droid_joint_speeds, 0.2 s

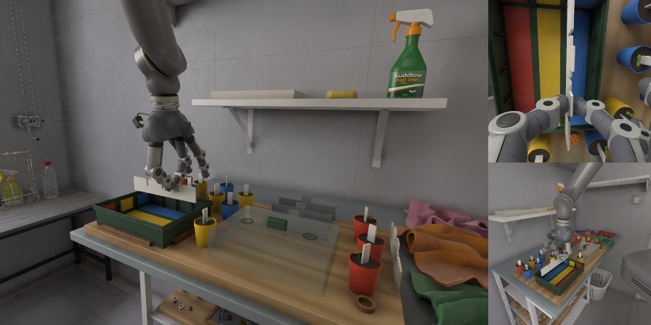R joints -11 24 34 122 -29 36 12, 413 331 128, 7 14 -99, 80 59 14, 0, tips 0 -11 175, 30 94 176, 0 9 177, -30 94 176. Torso joints 752. Base. Camera 326 -269 294, 42 89 -19, 91 -42 3

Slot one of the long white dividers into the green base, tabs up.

[0.02, -0.05, 0.02, 0.08, 0.03, -0.04, 0.01, 1.00, 0.000, 0.000, 0.000, 0.000, 0.000, 0.000, 0.000, 0.000, 0.000, 0.000, 0.000, 0.000, 0.000, 0.000, 0.000, 0.00]
